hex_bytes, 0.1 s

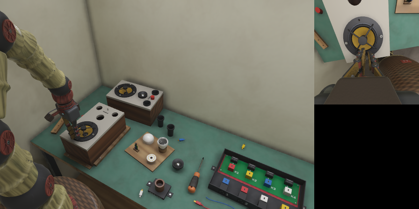R -371 799 723, 0 100 0, 78 0 -62, 7. Base. Camera 954, 0 65 76, 100 0 0

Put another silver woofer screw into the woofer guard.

7FE813800801801ABAFF3800800800
